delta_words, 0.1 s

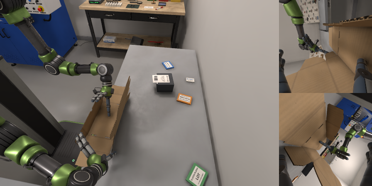R -198 662 265, -24 36 90, -68 -73 11, 126, tips 0 -103 127, 12 101 129, -12 101 129. L -204 653 448, -8 24 -97, 19 96 22, 126, tips 0 90 138, 12 -101 129, -12 -101 129. Base. Camera 753, 0 75 66, 100 0 0

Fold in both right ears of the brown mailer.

R left 14 down 8 away 27 tipaway 0i500501499m500501499 L left 3 down 8 near 1 tipnear 2 tipleft 1t500520479i500499499m500499499 B500500500
